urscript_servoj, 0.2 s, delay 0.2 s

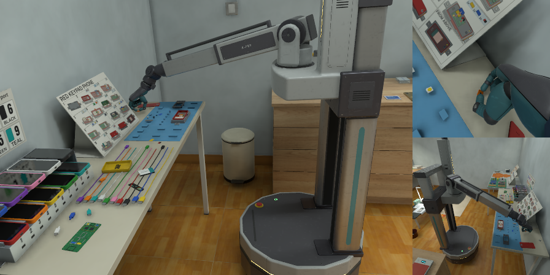R joints 26 75 305 31 -50 -57, 833 -286 798, 0 -1 -100, 96 27 0, 0, tips 18 36 104, 19 59 104, 7 33 73, -8 29 67, -17 31 59. Torso joints 708. Base. Camera 297 1468 1405, 9 -91 -40, -100 -7 -7
servoj([0.4504, 1.3005, 0.305, 0.5446, -0.8649, -0.9970])
rq_move(255)
set_thumb([0.018, 0.036, 0.104])
set_index([0.019, 0.059, 0.104])
set_middle([0.007, 0.033, 0.073])
set_ring([-0.008, 0.029, 0.067])
set_little([-0.017, 0.031, 0.059])
set_torso([0.708])
set_base([0.000, 0.000, 0.0000])

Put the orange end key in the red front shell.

servoj([0.4615, 1.3352, 0.286, 0.5695, -0.9477, -1.0878])
set_thumb([0.017, 0.038, 0.102])
set_index([0.020, 0.055, 0.102])
set_ring([-0.008, 0.029, 0.065])
set_little([-0.016, 0.031, 0.060])
set_base([0.000, 0.000, -0.0002])
